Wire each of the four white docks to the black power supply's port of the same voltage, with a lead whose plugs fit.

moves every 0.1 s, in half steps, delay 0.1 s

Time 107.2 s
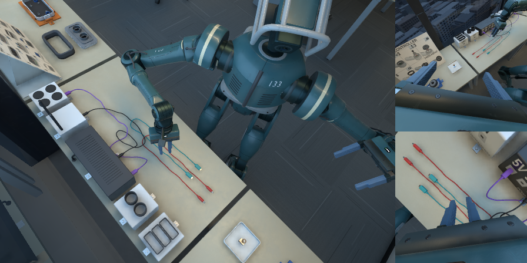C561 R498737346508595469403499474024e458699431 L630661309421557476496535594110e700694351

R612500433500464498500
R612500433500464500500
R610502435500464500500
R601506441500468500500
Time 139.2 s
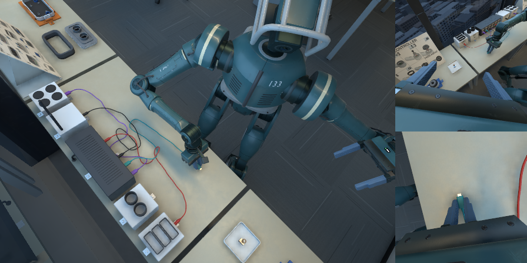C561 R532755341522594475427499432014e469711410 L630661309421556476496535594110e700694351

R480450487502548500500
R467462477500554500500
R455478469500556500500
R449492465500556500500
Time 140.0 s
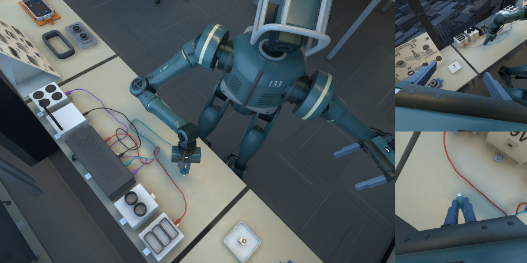C561 R514745330498594467400500505014e469709406 L630661309421556476496535594110e700694351

R447504467500554500500
R449508467500556500500
R451510467500556502500
R455514469500552502500
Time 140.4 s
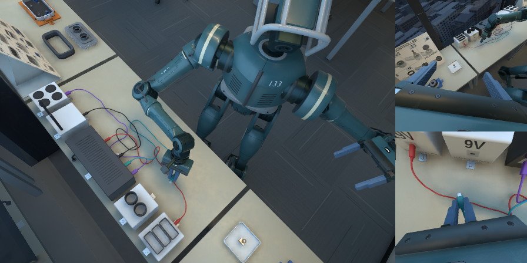C561 R503747323485594471411500546014e472710402 L630661309421556476496535594110e700694351

R463516471500546500500
R471512475498534500500
R475506479498522502500
R480502483500510500500
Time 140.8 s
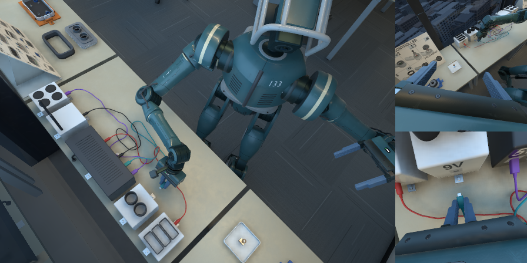C561 R495749317476594477429500571014e476711397 L630661309421556476496535594110e700694351

R486500486
R492500492500500500500
R496500496
hold
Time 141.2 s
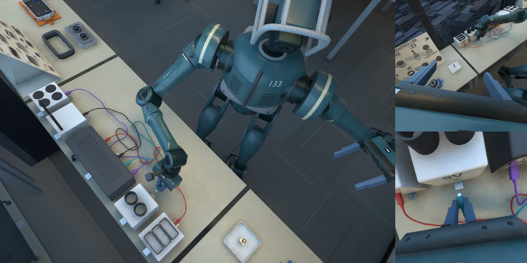C561 R492750315475594478432499573014e476711395 L630661309421556476496535594110e700694351

hold
hold
R490498488
R479498479
R477500477
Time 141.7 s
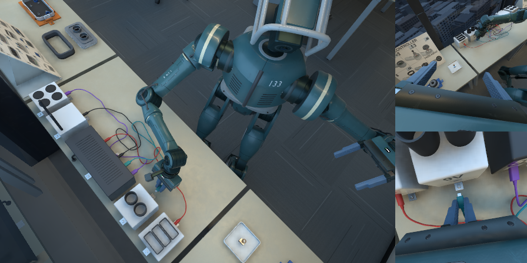C561 R491750314475594477431499573014e477710394 L630661309421556476496535594110e700694351

R479500481
R484498484
R488500488
R490500490
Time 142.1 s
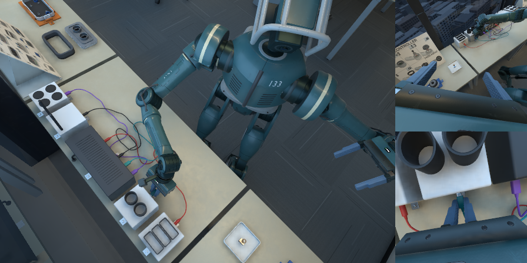C561 R486750309475594478431499573014e477709392 L630661309421556476496535594110e700694351

R488500488498500502500
R486500486
R486500486
R488500488
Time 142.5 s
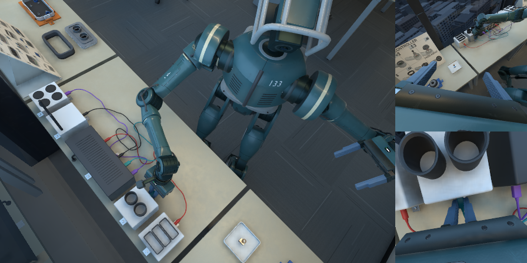C561 R485750308476595478431499573014e477708391 L631661309421556476496535594110e700694351

hold
hold
R496500496
R502500502
R504500504
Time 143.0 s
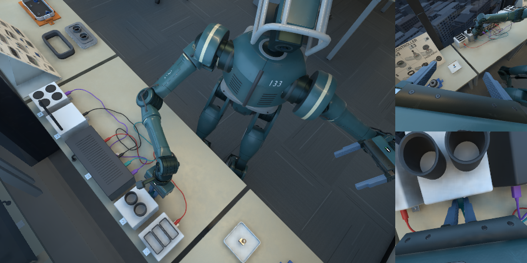C561 R485750308476595478431499573014e477708391 L631661309421556476496535594110e700694351

hold
hold
R500500500500500500500
hold
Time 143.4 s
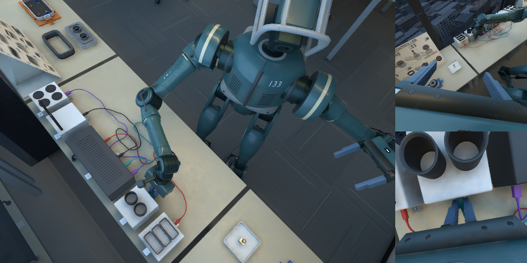C561 R485750308475594477431499573014e477708392 L630661309421556476496535594110e700694351

hold
hold
R500500502500500500514
hold
hold
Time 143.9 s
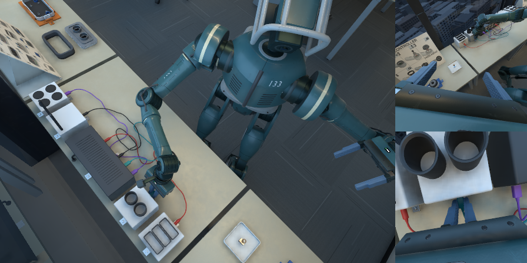C561 R485750308475594477431500573018e477708392 L630661309421556476496535594110e700694351

hold
R506490504
R518464516
R533440529500500500540e486480500
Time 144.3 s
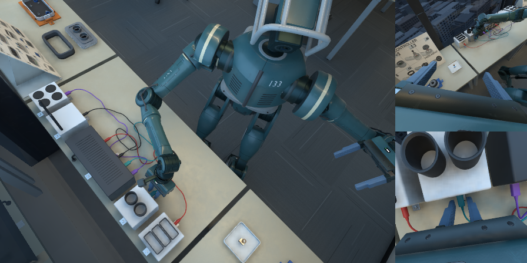C561 R486748309475594477431499573028e477708392 L630661309421556476496535594110e700694351

R549428547502500500540e474462503
R560424558502500500533e466442501
R564428564e466428497
R560438560e474426493
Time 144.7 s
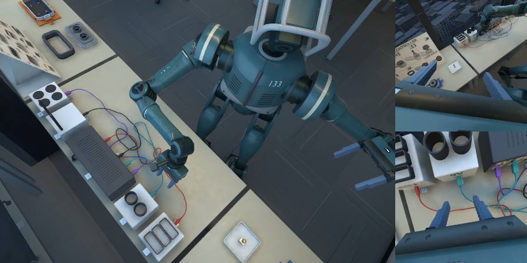C561 R498732319475594476431500572059e472700392 L630661309421556476496535594110e700694351

R547454547e484442492
R531468533e492456492
R516482518502502498500e494470496
R508492508e498480496
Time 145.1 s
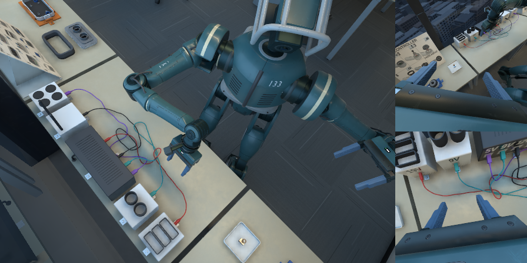C561 R507722329475594476431500573069e467688391 L630661309421556476496535594110e700694351

hold
hold
hold
hold
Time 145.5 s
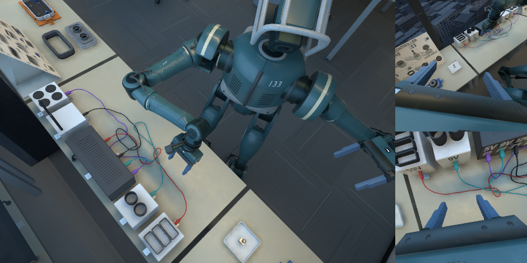C561 R508722329475594477432500573069e467685391 L630661309421556476496535594110e700694351

hold
hold
hold
hold
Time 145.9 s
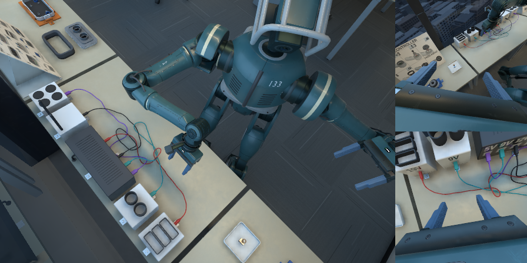C561 R508722329475594477432500573069e467685391 L630661309421556476496535594110e700694351

hold
hold
hold
hold
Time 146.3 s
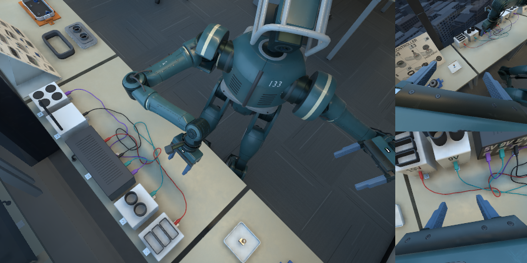C561 R508722329475594477432500573069e467685391 L630661309421556476496535594110e700694351

done
